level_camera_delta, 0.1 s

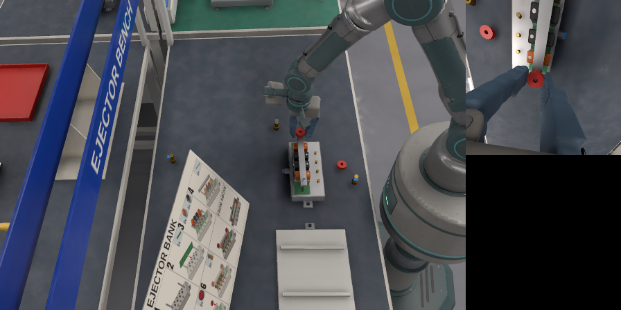R 128 1117 827, 0 100 0, -99 0 15, 28. Base. Camera 1227, -5 83 56, 100 6 0

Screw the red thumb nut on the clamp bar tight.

R503500505501555500490 B500500500
